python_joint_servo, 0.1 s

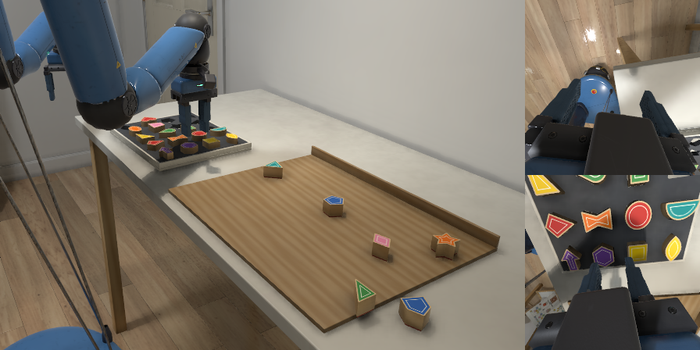R joints -26 8 103 1 -111 -61, 437 -42 76, 0 1 -100, 100 -6 0, 39. L joints 40 2 109 0 -111 20, 355 447 68, 0 0 -100, 87 -50 0, 94. Torso joints 710. Base. Camera -227 -974 462, 63 66 -41, 73 -68 2
right.servo_j([-0.448, 0.140, 1.797, 0.010, -1.934, -1.058])
right.gripper.move(0.039)
left.servo_j([0.701, 0.035, 1.901, 0.002, -1.937, 0.352])
left.gripper.move(0.094)
torso.move(0.710)
base.move(0.000, 0.000, 0.000)

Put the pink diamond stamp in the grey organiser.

right.servo_j([-0.293, 0.064, 1.887, -0.002, -1.953, -1.244])
left.servo_j([0.700, 0.035, 1.902, 0.001, -1.936, 0.352])
